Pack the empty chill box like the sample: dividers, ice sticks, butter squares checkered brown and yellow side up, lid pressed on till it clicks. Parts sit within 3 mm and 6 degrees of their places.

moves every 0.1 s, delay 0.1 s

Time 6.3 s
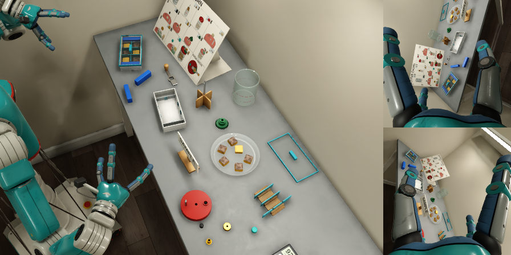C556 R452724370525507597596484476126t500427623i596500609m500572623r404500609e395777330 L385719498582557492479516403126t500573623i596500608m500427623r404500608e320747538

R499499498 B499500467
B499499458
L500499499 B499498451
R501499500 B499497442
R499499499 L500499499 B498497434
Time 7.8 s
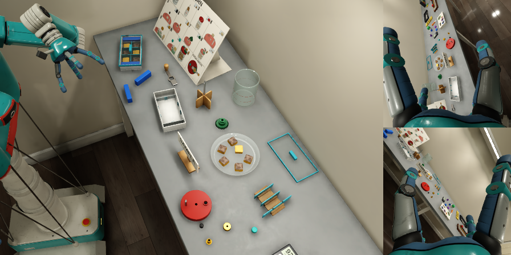C556 R387724303579507561561484423126t500427623i596500609m500572623r404500609e318777306 L413719445560557444425516436126t500573623i596500608m500427623r404500608e386747516

B501478444
B502477452
L500499501 B503476465
R502499500 B504475479
R502499500 B504475491
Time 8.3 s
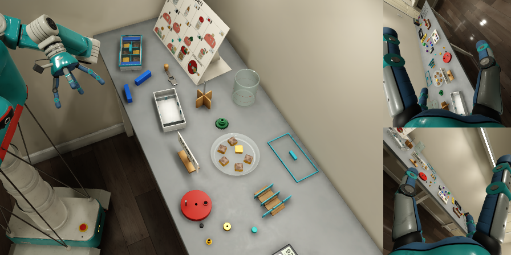C556 R361724293589507545545483412126t500427623i596500609m500572623r404500609e294777309 L414719427548557433414516452126t500573623i596500608m500427623r404500608e402747501

B506474501
R500498501 L499499501 B514474504
L499499501 B526474511
B537475519
B546476521
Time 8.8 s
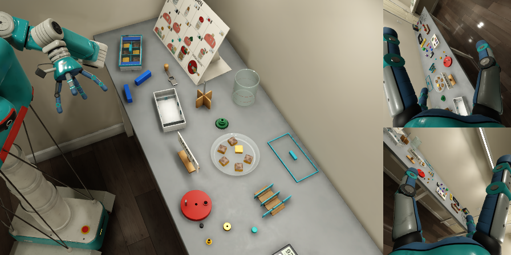C556 R360724290591507540541483410126t500427623i596500609m500572623r404500609e295777309 L418718422545557431412517456126t500573623i596500608m500427623r404500608e410747498

B554478522
B561479521
B565480521
B567481522
B567482522
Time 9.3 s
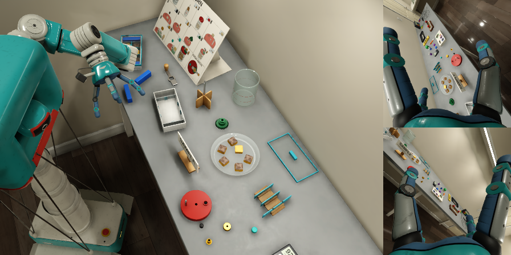C556 R390724286591507540541484410126t500427623i596500609m500572623r404500609e324777306 L448719418545557431412516456126t500573623i596500608m500427623r404500608e439747494

B565483522
B560484522
B553484522
L497498501 B545485522
B535485522
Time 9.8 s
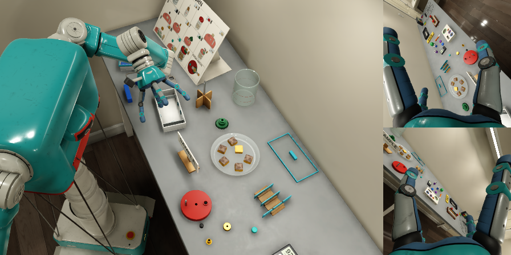C556 R424724282591507540541484410126t500427623i596500609m500572623r404500609e359777301 L483719414544557431412516456126t500573623i596500608m500427623r404500608e475747490

B524486523
B513486524
B505486528
R498499501 B502487526
B502488526
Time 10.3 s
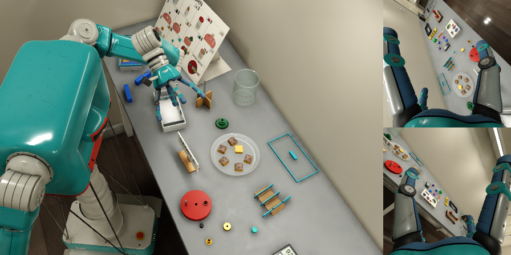C556 R437724283589507544545484412126t500427623i596500609m500572623r404500609e370777299 L489719417548557433414516452126t500573623i596500608m500427623r404500608e477747492

B502488537
B501489548
R500498501 L499499501 B501489555
B501491560
R501499500 B501492566
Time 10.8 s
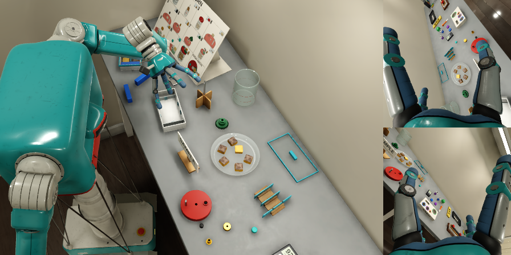C556 R456724291581507558558484420126t500427623i596500609m500572623r404500609e388777296 L487719431557557441422516440126t500573623i596500608m500427623r404500608e464747504

B501493573
R500499500 B501494576
L500499500500499500500 B501496577
L500499501 B501497577
R500499501 B501498575
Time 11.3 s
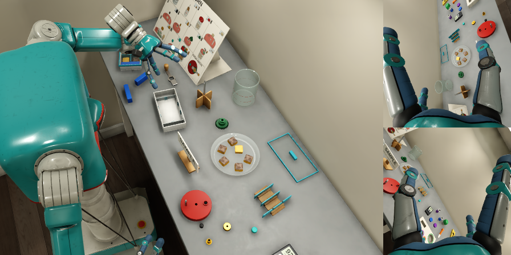C556 R487724311563507577577484438126t500427623i596500609m500572623r404500609e419777298 L479719455571557459441516421126t500573623i596500608m500427623r404500608e437747519

B501500571
B501501566
B501503559
B500504550
B500505540
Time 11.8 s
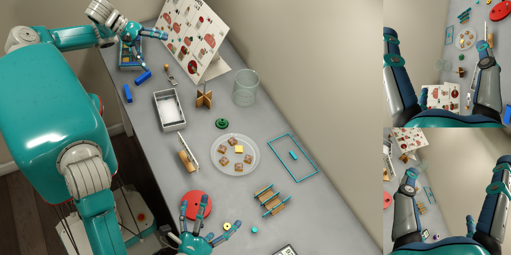C556 R510724337543507590590484459126t500427623i596500609m500572623r404500609e448777308 L467719475579557478463516409126t500573623i596500608m500427623r404500608e411747526

R499499498 B500506529
L501499500 B500507517
R499499499 L501499499500501500500
hold
hold
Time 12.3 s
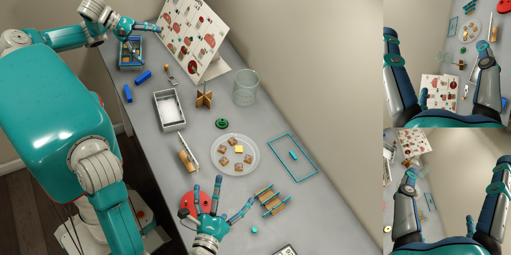C556 R517724348534507594593484467126t500427623i596500609m500572623r404500609e457777313 L463719481581557485470516406126t500573623i596500608m500427623r404500608e402747527

hold
hold
hold
hold
R509500505495501506500t500503500m500498500 B500500500
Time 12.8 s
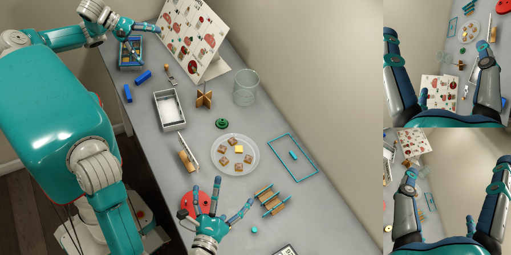C556 R517724347534507594593484467126t500427623i596500609m500572623r404500609e457777312 L462719481581557484470516406126t500573623i596500608m500427623r404500608e401747527

R520503511490501511500t500511500m500489500
R527509514488501513500t500512500m500488500
R531515515487502514500t500511500m500489500
R530520516487503513500t500507499m500490499
R528523515488504513500t500506500m500489500
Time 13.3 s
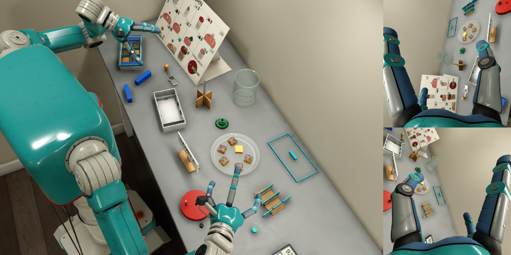C556 R527729353532530590594496467107t500440623i596500609m500560624r404500609e463768306 L462719480581557484470516406126t500573623i596500608m500427623r404500608e401747526

R526525514488504513500t500505500m500489500
R525526513487505512500t500506500m500488500
R525527513487505512500t500507500m500489500
R524528513487505512500t500507500m500488500
R523529512487506511500t500508500m500488500
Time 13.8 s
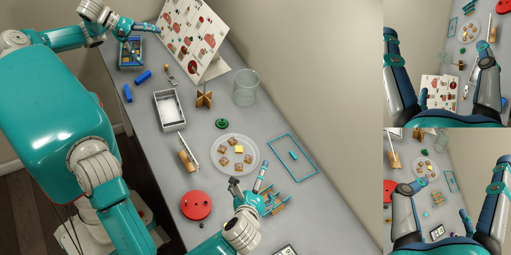C556 R542745360528558577591510460082t500449623i596500609m500545623r404500609e473758304 L462719481581557484470516406126t500573623i596500608m500427623r404500608e401747527

R522530511488506511500t500508500m500488500
R521531512487507511500t500507500m500487500e521488509
R520531512487507510500t500512500m500487500
R520532511487507510500t500512500m500489500
R519532510487507510500t500512500m500494500
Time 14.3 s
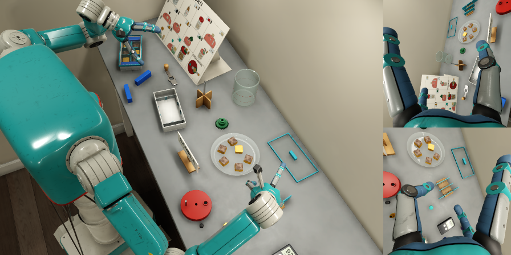C556 R554763367521580556583517446053t500461623i596500609m500527624r404500609e484750307 L462719481581557484470516406126t500573623i596500608m500427623r404500608e401747527

R519533510486508509500t500513500m500496500
R518533510486508509500t500505499m500494498e523499525
R517534509486508508500t500511495i498500502m500482491r502500502
R517535509486508508500t500503499i500500499m500498499r500500499
R516536509486509508500t500510497i499500501m500488495r501500501
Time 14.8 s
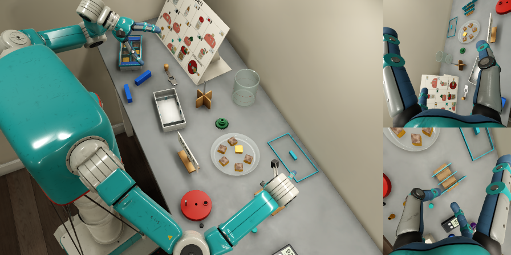C556 R564783372511595531571514431025t500477622i596500609m500516621r404500609e497747320 L462719481581557484470516406126t500573623i596500608m500427623r404500608e401747527

R514534509486509507500t500497503i501500499m500509504r499500499
R511528508486508506500t500501500i501500499m500499500r499500499
R508520505486508505500t500497502i502500498m500509503r498500498
R503510502491505503500m500506502
hold
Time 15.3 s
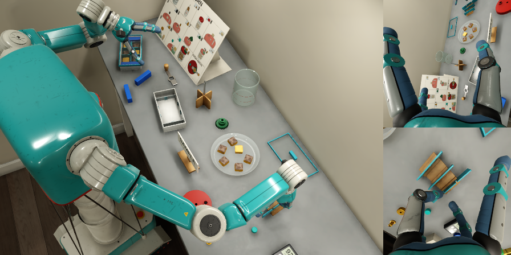C556 R571800375501600502558501418020t500481622i594500610m500514621r406500610e507747339 L462719481581557484470516406126t500573623i596500608m500427623r404500608e401747527

hold
hold
hold
R500498500
R499497499
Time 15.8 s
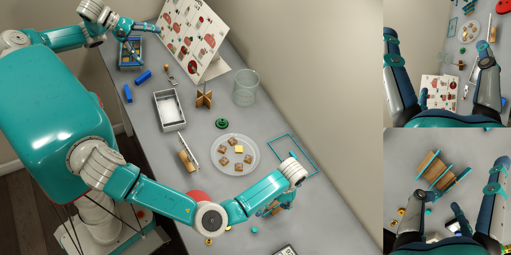C556 R571801376500600500557500418026t500480623i594500610m500519623r406500610e508747340 L462719481581557484470516406126t500573623i596500608m500427623r404500608e401747527

hold
hold
hold
R503512501
R506524502
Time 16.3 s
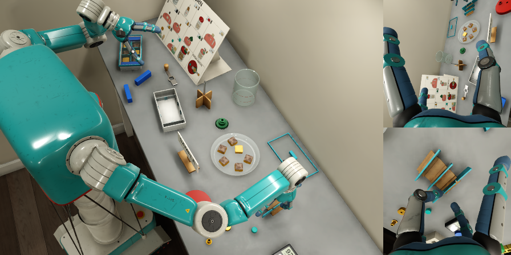C556 R571800375500600500557500418026t500480623i594500610m500519623r406500610e508747340 L462719481581557484470516406126t500573623i596500608m500427623r404500608e401747527

R504523502
R501517501
R499512499
R499509499
hold
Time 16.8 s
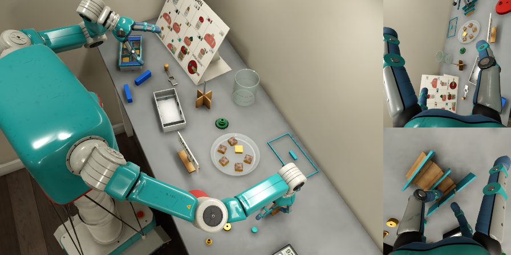C556 R573811376500600500557500418026t500480623i594500610m500519623r406500610e508750345 L462719481581557484470516406126t500573623i596500608m500427623r404500608e401747527

R500500500
hold
hold
Rt500504500m500496500
hold
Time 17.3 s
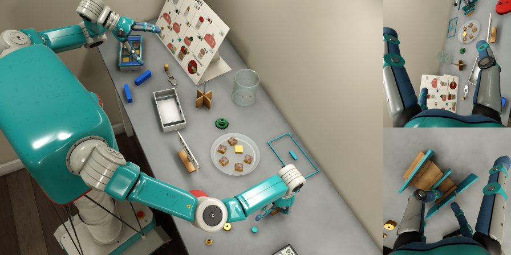C556 R573813376500600500557500418026t500480623i594500610m500519623r406500610e508751345 L462719481581557484470516406126t500573623i596500608m500427623r404500608e401747527

Rt500504500m500495500
Rt500504500m500495500
Rt500504500m500495500
Rt500504500m500495500
Rt500504500m500495500
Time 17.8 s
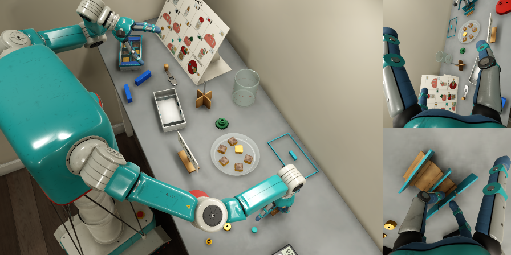C556 R573813376500600500557500418014t500486623i594500610m500513623r406500610e508751345 L462719481581557484470516406126t500573623i596500608m500427623r404500608e401747527

Rt500504500m500495500
Rt500504500m500495500
Rt500504500m500494500
Rt500504500m500495499
Rm500497499
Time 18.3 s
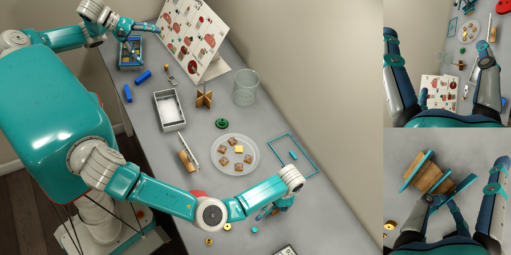C556 R573813376500600500557500418002t500492623i595500610m500507624r405500610e508751345 L462719481581557484470516406126t500573623i596500608m500427623r404500608e401747527

Rt500504498i501500499m500493496r499500499
Rt500508495i499500501m500487492r501500501
R499497500t500511493i496500504m500482488r504500504e499503502 L499499501501500500500
R499485500t500510493i494500505r506500505 L495499512505498501500e489488516
R497472501t500510494i494500505r506500505 L491499525508495502500e477476531
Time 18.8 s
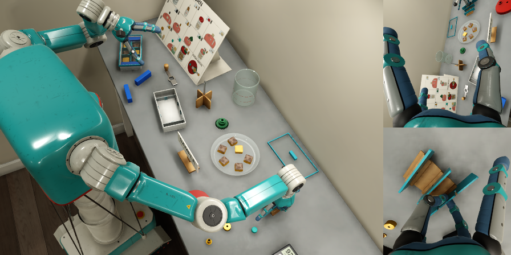C556 R573812376501600500557500418000t500494623i593500611m500505623r407500611e508751345 L462719481581557485470517406126t500573623i596500608m500427623r404500608e401747527

R490462509500496500500i495500504r505500504 L487501536510494502500e464471538
R481458518500491500500i496500503r504500503 L485504542511494502500e457477535
R476458523500489500500 L484507544510494502500
R474461526500489500500 L484509544510494502500
R473464528500490500500e506484498 L485510544511494502500
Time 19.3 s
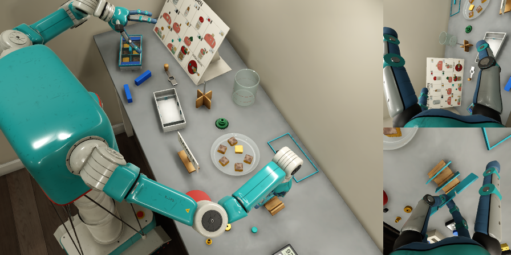C556 R566793383501600500566500424000t500494623i586500617m500505623r414500617e508747340 L456721501579561504479532408126t500573623i596500608m500427623r404500608e383736543

R471467531500489501500e508476498 L486512545511494502500
R469471532500489501500e509473500 L486514544510494502500
R468474533500489500500e509473503 L486516543510494502500
R467477534500490500500e509476509 L486517542511494501500
R466480536500490501500e508480513 L486518540511494501500
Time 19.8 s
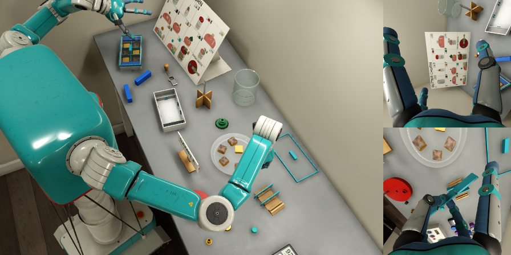C556 R549775402501600500581499441000t500494623i585500617m500505623r415500617e513733341 L447730528574561527488551415126t500573623i596500608m500427623r404500608e357739549

R465484537501489501500e508486518 L488516532511494501500
R465487537501489500500e507490520 L492512522510494501500
R465490536500489500500e507491525 L497506510506496501500
R465491537500489500500e506495528
R464494538500490501500e506493533 L499499500500500500500
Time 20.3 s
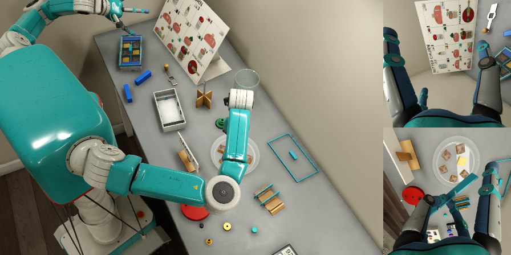C556 R530768422501600500591499459000t500494623i585500617m500505623r415500617e517727354 L443737542570557542494564423126t500573623i596500608m500427623r404500608e349741548

R464497538500490501500e504496534
R464500538501489500500
R463503538501489500500
R464506537500490500500
R465508537500490500500e496497539
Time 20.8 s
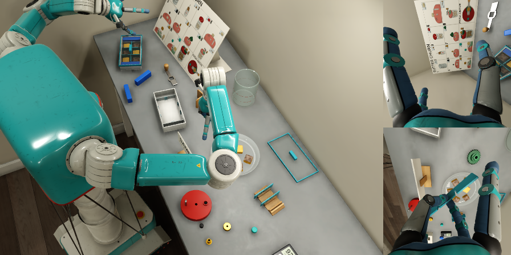C556 R512769441500600500597500476000t500494623i585500617m500505623r415500617e517727370 L443737542570557542494564423126t500573623i596500608m500427623r404500608e349741548

R465511537500489500500e494496538
R465514536501489500500
R466518535501489501500
R468520534500489500500
R469524533500490500500
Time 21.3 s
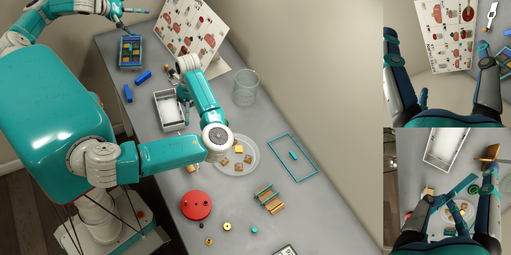C556 R493776461500600500600500497000t500494623i585500617m500505623r415500617e513729392 L443737542570557542494564423126t500573623i596500608m500427623r404500608e349741548

R469527532501490500500
R472531529501489500500
R475533526500489500500
R480529520500489500500
R486521514500490500500
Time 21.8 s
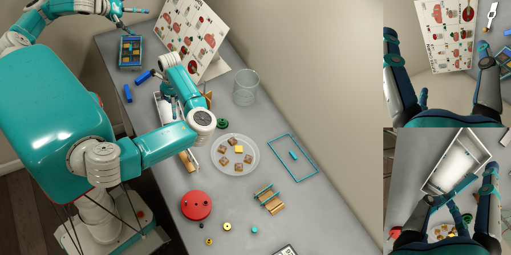C556 R477793478500600500599500517000t500494623i585500617m500505623r415500617e501736410 L443737542570557542494564423126t500573623i596500608m500427623r404500608e349741548

R493510506501494500500
R498502501
hold
Rt500511493i499500500m500484490r501500500
hold
